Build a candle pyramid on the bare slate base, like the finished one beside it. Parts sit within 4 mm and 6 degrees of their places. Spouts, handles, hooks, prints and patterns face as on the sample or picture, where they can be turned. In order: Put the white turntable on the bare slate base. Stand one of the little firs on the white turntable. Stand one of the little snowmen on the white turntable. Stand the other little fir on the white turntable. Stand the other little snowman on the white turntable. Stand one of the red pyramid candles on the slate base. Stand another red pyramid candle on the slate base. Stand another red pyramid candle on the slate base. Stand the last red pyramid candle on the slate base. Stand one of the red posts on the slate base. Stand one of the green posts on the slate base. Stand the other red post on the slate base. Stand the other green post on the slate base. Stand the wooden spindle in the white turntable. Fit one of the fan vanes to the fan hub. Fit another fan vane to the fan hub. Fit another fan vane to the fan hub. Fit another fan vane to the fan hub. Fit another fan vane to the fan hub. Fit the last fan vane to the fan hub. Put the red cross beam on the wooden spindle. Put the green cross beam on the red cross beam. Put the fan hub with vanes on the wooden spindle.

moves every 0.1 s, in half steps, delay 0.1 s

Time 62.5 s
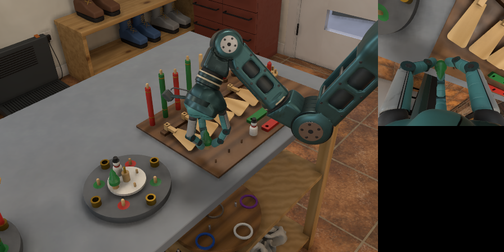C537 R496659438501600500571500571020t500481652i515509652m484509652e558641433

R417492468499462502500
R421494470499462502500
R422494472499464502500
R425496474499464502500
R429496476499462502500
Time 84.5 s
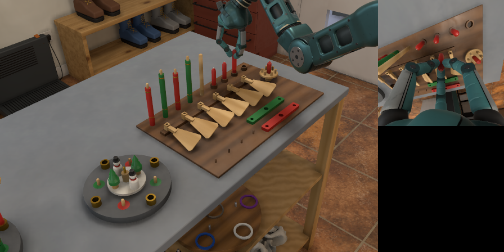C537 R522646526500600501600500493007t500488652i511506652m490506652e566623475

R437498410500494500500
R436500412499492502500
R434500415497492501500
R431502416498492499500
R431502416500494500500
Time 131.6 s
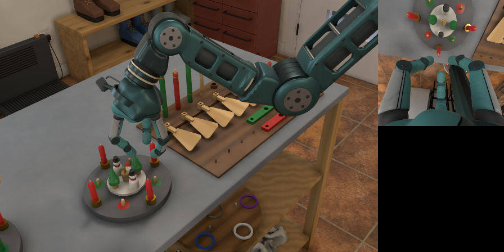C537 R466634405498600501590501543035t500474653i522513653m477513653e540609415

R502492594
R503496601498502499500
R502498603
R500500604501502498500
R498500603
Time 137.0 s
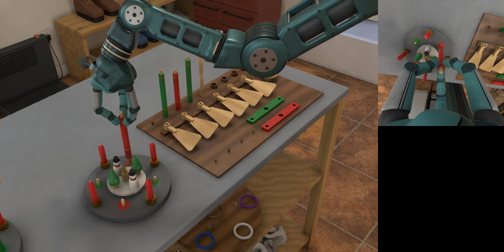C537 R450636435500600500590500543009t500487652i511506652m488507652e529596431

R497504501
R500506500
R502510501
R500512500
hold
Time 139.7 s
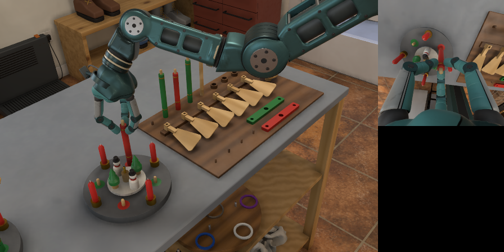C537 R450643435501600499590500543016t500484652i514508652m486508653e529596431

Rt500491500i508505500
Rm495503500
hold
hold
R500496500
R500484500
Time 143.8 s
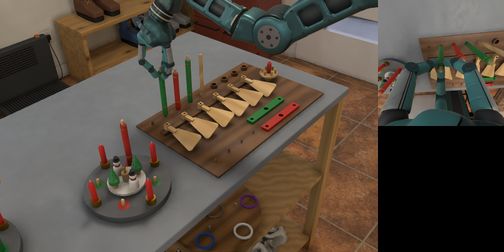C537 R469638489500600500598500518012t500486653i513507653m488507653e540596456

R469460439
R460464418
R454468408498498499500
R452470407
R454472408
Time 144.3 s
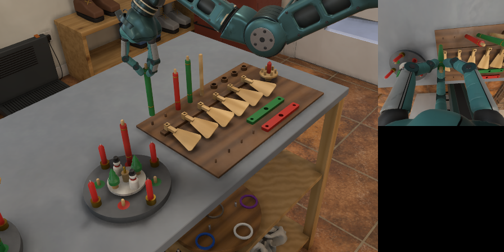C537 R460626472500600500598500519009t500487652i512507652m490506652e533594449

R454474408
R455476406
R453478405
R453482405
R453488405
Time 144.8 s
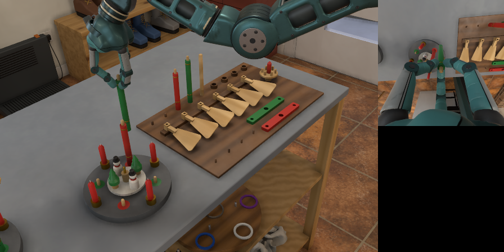C537 R449620449500600500598500519009t500487652i512507652m490506652e524587436

R453498405
R454510408
R461532423501502503500
R470552441
R483554468
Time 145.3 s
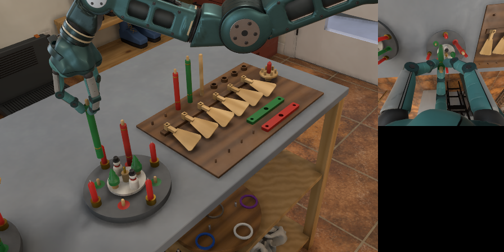C537 R435621422500600500598500519009t500487652i512507652m490506652e517577423

R492542489
R500526500
R502510501
R500504500
Rm530484475
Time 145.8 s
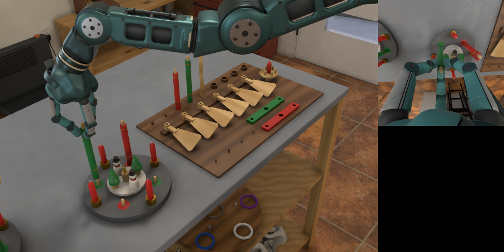C537 R433631418500600500598500518009t500487652i512507652m490506652e516576420

hold
hold
hold
hold
R502500501i469483475m530484476
hold
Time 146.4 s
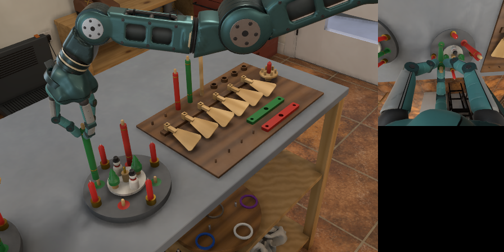C537 R433631418499600500598501518009t500487652i512507652m490506652e516576420

hold
hold
R501500498503500499500m530484476
R504502497504500500500m530484476
Rm530484476
R501504498m530484476
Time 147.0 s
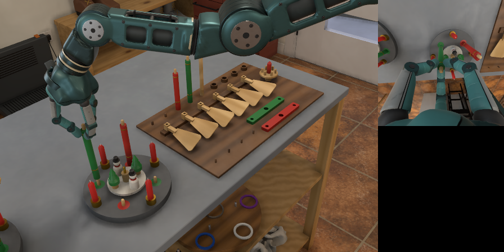C537 R433632418500600502598500518009t500487652i512507652m490506652e517577419

R500502500m530484476
R500504500m530484476
R500508500m530484476
R500510500m530484476
Rm530484476
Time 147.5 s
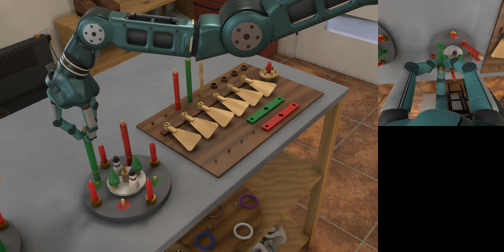C537 R433633418500600502598500518009t500487652i512507652m490506652e517577419

Rm530484476
Rm530484476
Rm530485476
R500506500m530485476
R500512500501500498500m530485476
R502518501m530485476
R503524499499500497500t500523486i469483475m530485476
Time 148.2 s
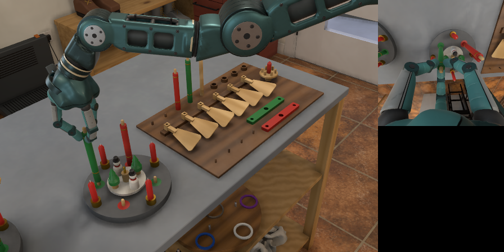C537 R433634417499600502598500518009t500487652i512507652m490506652e517577419

R504530500m530485476
R504534502i469483475m530485476
R504536502500500496500i469483475m530485476
R504530500i469483475m530485476
R504520500m530485477
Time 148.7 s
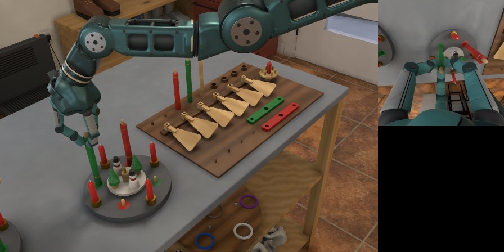C537 R433637417500600502598500518009t500487652i512507651m490506651e516575419

R503510499501500498500m530485477
R500502500500500500500m530485477
R500500500i469483475m530485476
Ri469483475m530485476
Ri469483475m530485476
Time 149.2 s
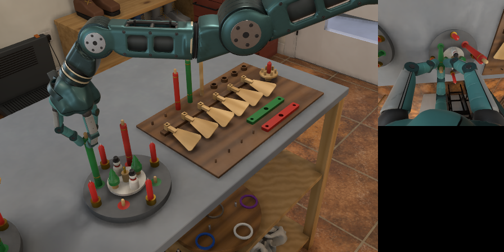C537 R433637417500600502598500518009t500487652i512507652m490506652e516577419

Ri469483475m530485476
Ri469483475m530485476
Ri469483475m531485476
Rt500518490i476487483m524488484
Rt500506497i491495495m509496495
Rt500499500i501500500m499500500
Rt500499500
Rt500499500i501501500m499501500
Rt500498500i501501500m499501500
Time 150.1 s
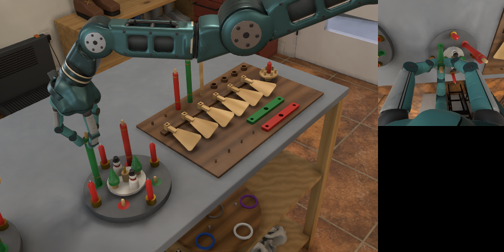C537 R433637417500600502598500518013t500485652i514508652m488507652e517577419

Rt500494500i504503500m494503500
Rt500489500i509505500m490506500
Rt500492500i507504500
Rm495503500
hold
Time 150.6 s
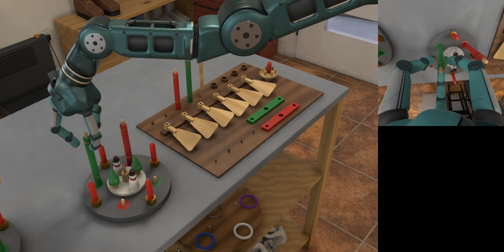C537 R433637417500600502598500518033t500475652i521512652m479512652e517577419

hold
R500498500
R500484500
R501468503
R506460510
R515458524500498500500
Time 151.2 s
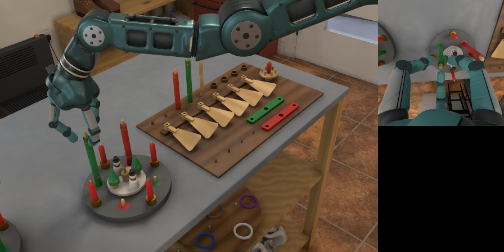C537 R433633418500600502598500518034t500475652i522513652m478513652e517577419

R529470552500494500500
R544484580498490499500
R551494592498488499500
R552496595499490497500
R552498595499490497500
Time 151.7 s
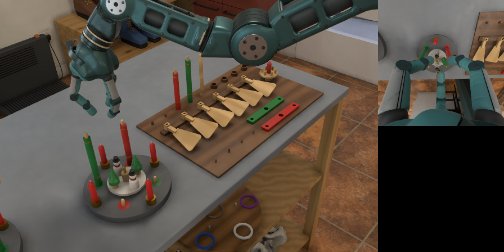C537 R443627435499600501597500526034t500475652i522513652m478513652e522587428

R552500595500490500500
R551502592500492500500
R551502592499492497500
R553502593499492497500
R552504595500492500500
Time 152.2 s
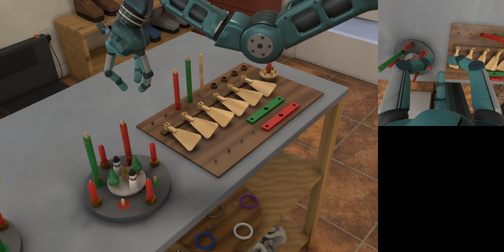C537 R457627461500600501594500534034t500475652i522513652m478513652e530594442

R550508594500492500500
R551510592498494499500
R552514591498494499500
R550520590500494500500
R545530582500494500500
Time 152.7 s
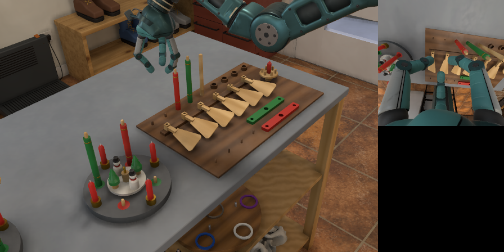C537 R471630486499600500592501540034t500475652i522513652m478513652e538595456

R538540570501494498500
R524542544
R510536519500498500500
R503522504
hold
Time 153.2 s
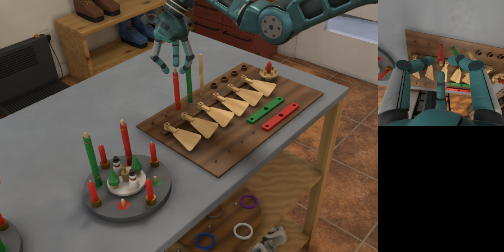C537 R479640498500600500590500543034t500475652i522513652m478513652e543594464

hold
hold
hold
R500514500t500504500i496498500m504498500
R498526499
R498526499t500504500i496498500
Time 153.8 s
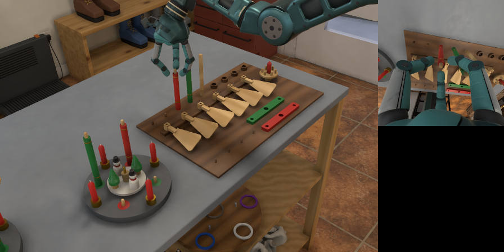C537 R478642498500600500590500543030t500476652i520512652m480512652e544595464

R500516500t500504500i496498500m504498500
R500508500t500504500i496498500m504498500
Rt500504500i496498500m504498500
R500500500t500504500i496498500m504498500
Rt500504500i496498500m504498500
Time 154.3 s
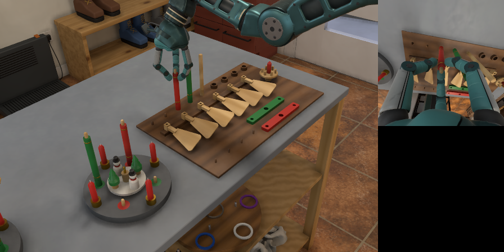C537 R478645498500600500590500543018t500483652i515509652m485509652e544595463

Rt500504500i496498500m504498500
R500496500t500502500i498499500m502499500
R500484500t500509496i488493493m512493493
R499468497t500518489i476486483m523487483
R494458481t500525483i469482474m531482474
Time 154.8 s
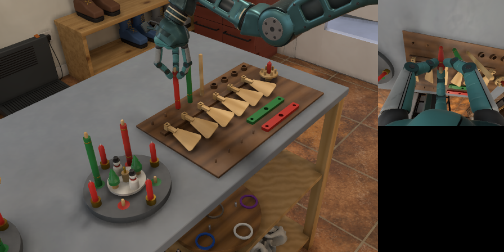C537 R478643498500600500590500543011t500486652i512507652m488507652e544595463

R488456458t500524485i470483476m530483476
R481460429t500523486
R474462407
R472464399
R472466399
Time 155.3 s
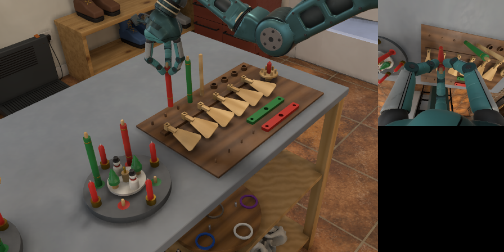C537 R473632482500600500590500543009t500487651i511507651m489507651e541598457

R472468399
R472470399
R472470399
R473472397
R471474396
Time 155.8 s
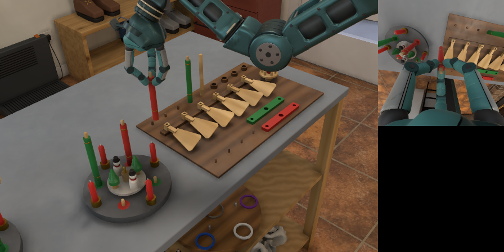C537 R465623454500600500590500543009t500487651i511507651m489507651e535599443

R471476396
R471478396500498500500
R473482397
R471490396
R471498396
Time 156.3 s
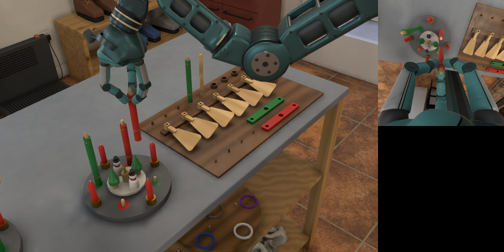C537 R458618429500600500590500544009t500487651i511507651m489507651e529596429

R473514397
R475534406499502502500
R481558429
R488574455
R493568478
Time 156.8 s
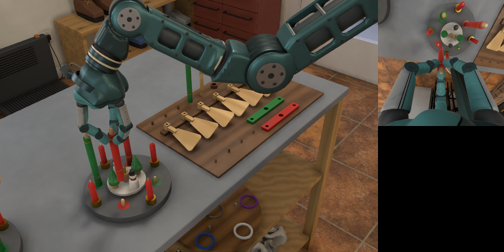C537 R451627403500600500590500543009t500487651i511507651m489507651e527595415

R498548495
R500526500
R500512500
hold
hold
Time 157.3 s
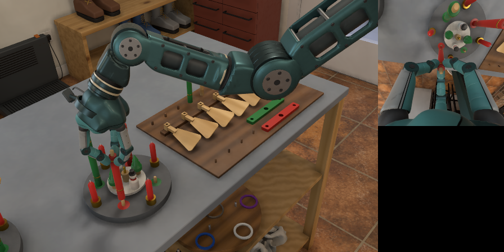C537 R450636401500600500590500543009t500487651i511507651m489507651e529597414

R501500503
hold
hold
R500500500
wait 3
R500500500501500498500
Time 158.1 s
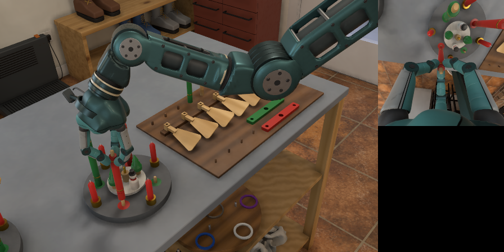C537 R450637401500600500590501543009t500487651i511507651m489507651e530598414

R498502499
R498506499
R500508500
R502510501
R502512501
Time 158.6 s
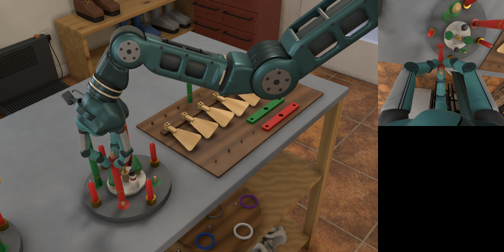C537 R450638401500600500590500543009t500487651i511507651m489507651e529597413

hold
R500504500
hold
hold
R500512500
R502520501
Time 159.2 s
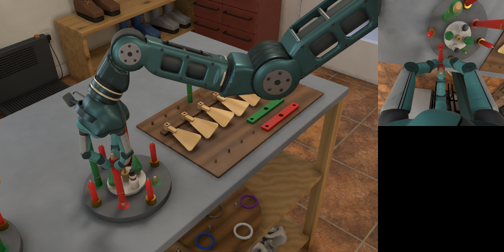C537 R450639401500600500590500543009t500487651i511507651m489507651e529597414

R504524502501500498500
R504528502
R502532501500500496500
R503536499
R502528501
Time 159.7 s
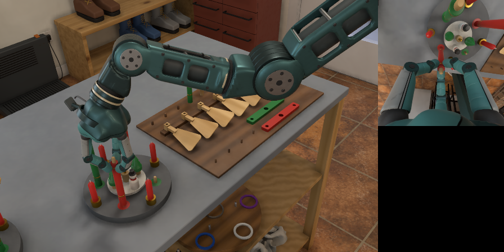C537 R450641401500600500590500543009t500487651i511506651m489507651e530598414

R504520502
R504510502501500498500
R502502501500500500500
R498500499
hold
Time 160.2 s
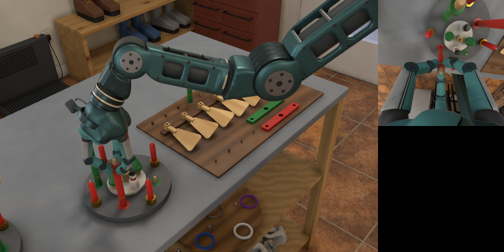C537 R450643401500600500590500543009t500487651i511506651m489507651e530598414

hold
Rt500517490i477487484m523487484
Rt500506497i492495496m508495496
Rt500499500i501500500m499500500
Rt500499500
Rt500499500i501501500m499501500
Rt500498500i501501500m499501500
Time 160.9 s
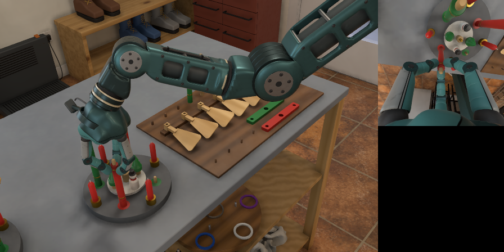C537 R450643401500600500590500543014t500485652i513508652m487508652e530598414

Rt500494500i505503500m495503500
Rt500490500i509505500m491505500
hold
Rt500495501
R500496500
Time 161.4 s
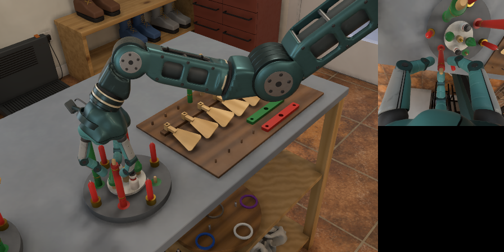C537 R450643401500600500590500543033t500475652i521512652m479512652e530598414

R500484500
R499470502
R497458510
R497456523
R497468553
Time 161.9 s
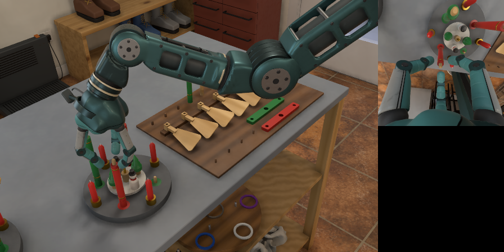C537 R450637402500600500590500543035t500474653i522513652m477513652e529597414

R500480581
R506488600
R512490606
R517494604
R521494602
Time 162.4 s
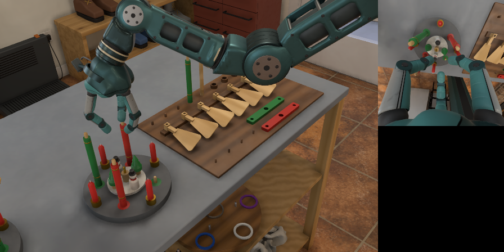C537 R451631426500600500590500543035t500474653i523513652m477513652e528596425

R524494601
R526496600
R530496602
R533496601
R534496599
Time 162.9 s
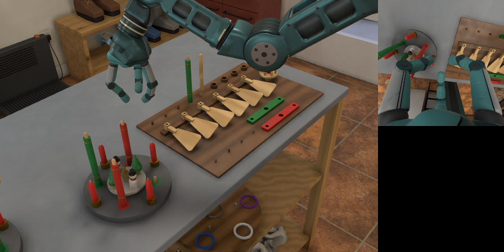C537 R458630453500600500590500543035t500474653i523513652m477513652e532597439

R536498598
R539498597
R540498596
R543500595
R545502594
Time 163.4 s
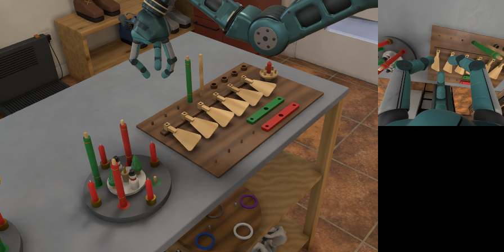C537 R469629479500600500590500543035t500474653i523513652m477513652e537595453

R548504593
R551506588
R555510581500500500500
R553516571
R540522548
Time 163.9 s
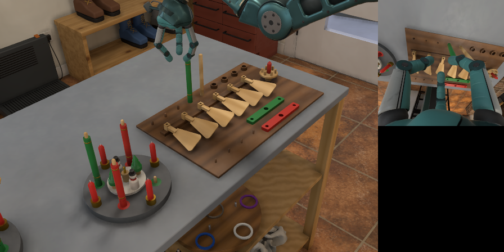C537 R481631501500600500590500543035t500474653i523513652m477513652e544593466

R525524522
R511516506
hold
hold
hold
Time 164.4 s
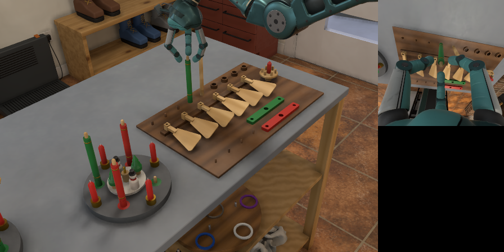C537 R488635508500600500590500543035t500474653i523513652m477513652e548594469

hold
R499512502t500505500i496498501m503498501
R499524502
R500526500t500505500i496498500m504498500
R500518500t500505500i495497500m505497500
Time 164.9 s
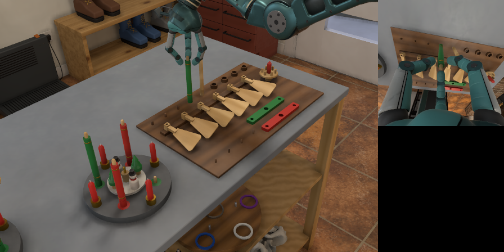C537 R487638508500600500590500543029t500479653i520511653m479512653e548594469

Rt500505500i495497500m505497500
Rt500505500i495497500m505497500
Rt500505500i495497500m505497500
Rt500505500i495497500m505497500
Rt500505500i495497500m505497500
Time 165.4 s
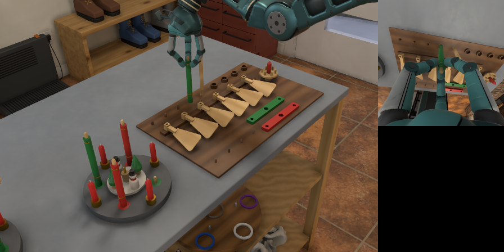C537 R487640508500600500590500543015t500485653i514508653m486508653e548594468

R500498500t500506497i492495495m508495495
R500486500t500515491i480488486m520489486
R499472497t500524484i470483475m530483475
R498458487t500525483i469482474m531482474
R496452473500502500500t500524484m531482475
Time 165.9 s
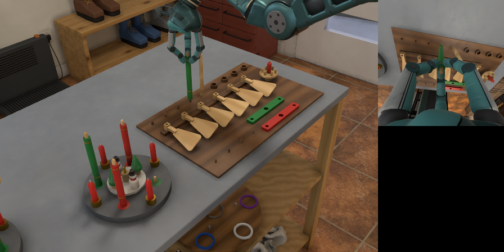C537 R487636507500600500590500543009t500488652i511507652m488507652e548594469

R494460443
R490474416500502500500
R487486400498502499500
R486490398498502499500
R488494399
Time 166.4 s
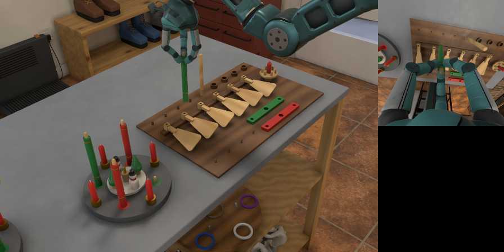C537 R485628488500600500591500541009t500489652i511506652m488507652e546600460

R487496400
R485498399
R483500399
R482500400
R481502399500498500500
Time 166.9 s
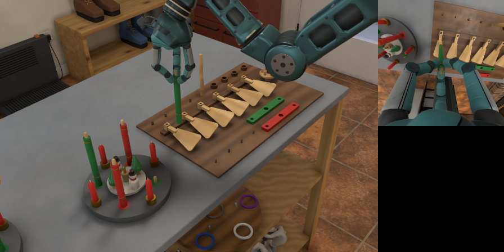C537 R480627461500600500591500541009t500489652i511506652m488507652e545607445

R478502400
R478502400
R474502403498498499500
R472504404
R468506411
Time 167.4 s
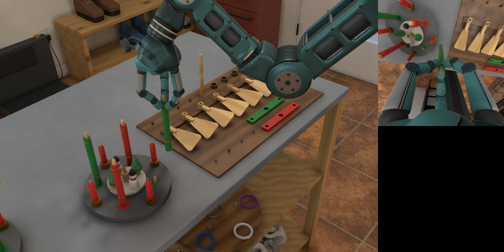C537 R475628436500600500591500543009t500489652i511506652m488507652e542609432

R467510421
R471512444
R479512466
R489508487
R496506498
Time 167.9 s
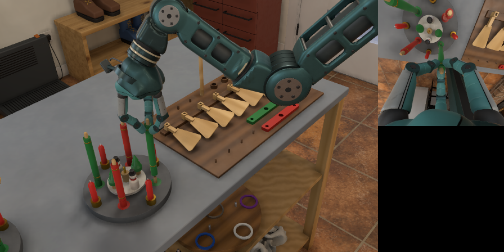C537 R467630418501600500590499543009t500489652i511506652m488507652e539607423

hold
R502502501
hold
hold
R500500500
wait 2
R500502500503500499500
hold
